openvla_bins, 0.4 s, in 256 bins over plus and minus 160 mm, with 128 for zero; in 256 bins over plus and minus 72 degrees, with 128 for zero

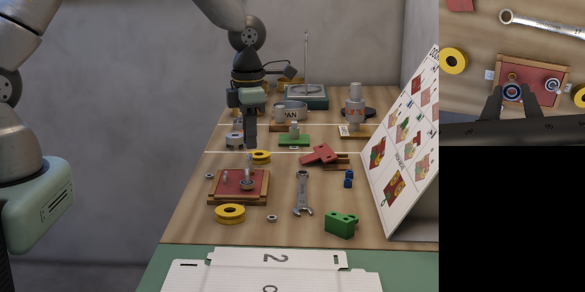R 65 -12 1155, 4 94 33, 13 32 -94, 29. Camera 459, -4 -95 -32

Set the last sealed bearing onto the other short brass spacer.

128 133 129 128 128 128 44
